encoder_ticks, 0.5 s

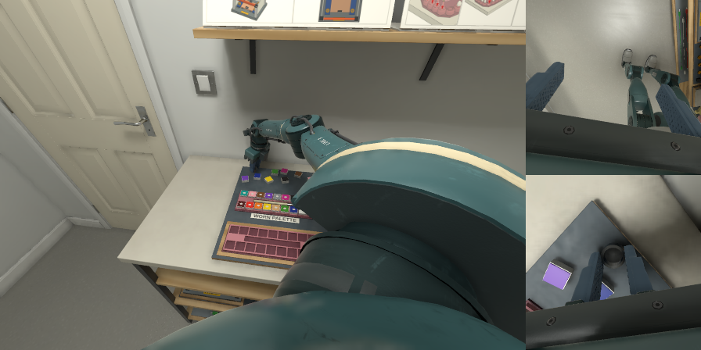R joints 70 49 -100 27 -67 57 -27, 536 -582 33, 18 1 -98, 0 -100 0, 27. L joints -5 120 15 118 121 -83 32, 347 350 357, 0 0 -100, 0 -100 0, 110. Torso joints 495. Base. Head -52 41. Camera 81 -66 590, 47 -59 -66, -78 -62 0
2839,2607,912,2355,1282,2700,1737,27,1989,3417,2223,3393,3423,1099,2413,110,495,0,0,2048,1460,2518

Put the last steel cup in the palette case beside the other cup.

2903,2715,879,2555,1222,2700,1826,0,1989,3417,2223,3393,3423,1099,2413,110,495,0,0,2048,1460,2518
